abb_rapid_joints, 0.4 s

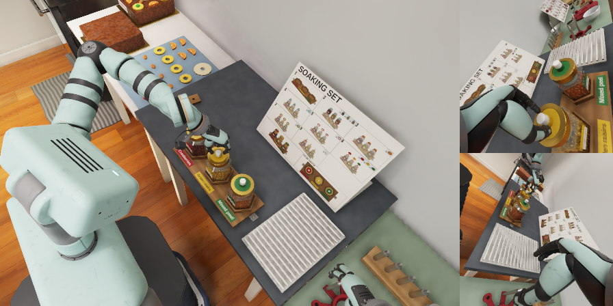R joints 83 109 -69 106 155 -74 -27, 442 -371 1053, 0 0 -100, 51 86 0, 67, tips 13 0 104, 20 79 106, 6 79 106. L joints 100 75 -81 128 90 -62 65, 459 120 993, 0 0 -100, -80 60 0, 15, tips 13 -20 104, 13 -59 105, 6 -36 59. Torso joints 207. Base. Camera 189 -282 1745, 33 42 -84, 81 -59 2
T_ROB_R: MoveAbsJ [83.2,108.7,-68.8,105.8,154.7,-73.7,-27.1], vmax, fine, tool0;
T_ROB_R: g_MoveTo 66.7;
T_ROB_R: Set_thumb [12.8,-0.2,104.5];
T_ROB_R: Set_index [19.6,78.6,105.6];
T_ROB_R: Set_middle [5.6,79.5,105.6];
T_ROB_L: MoveAbsJ [99.6,75.1,-80.9,128.5,90.4,-62.2,64.8], vmax, fine, tool0;
T_ROB_L: g_MoveTo 15.0;
T_ROB_L: Set_thumb [13.1,-19.9,104.1];
T_ROB_L: Set_index [12.9,-58.9,105.0];
T_ROB_L: Set_middle [5.6,-36.1,58.8];
Set_torso [207.2];
Set_base [0.0,0.0,0.0];

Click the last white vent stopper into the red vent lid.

T_ROB_R: MoveAbsJ [83.2,108.7,-68.8,105.9,154.7,-73.7,-27.1], vmax, fine, tool0;
T_ROB_R: Set_thumb [12.8,-0.3,104.5];
T_ROB_R: Set_index [19.6,78.7,105.6];
T_ROB_R: Set_middle [5.5,80.2,105.5];
T_ROB_L: MoveAbsJ [102.7,77.6,-79.4,127.9,97.4,-63.8,61.4], vmax, fine, tool0;
T_ROB_L: g_MoveTo 16.3;
T_ROB_L: Set_thumb [12.7,-19.7,103.9];
T_ROB_L: Set_index [12.8,-59.2,105.2];
T_ROB_L: Set_middle [5.6,-36.8,61.7];
Set_base [-0.1,-0.1,0.0];
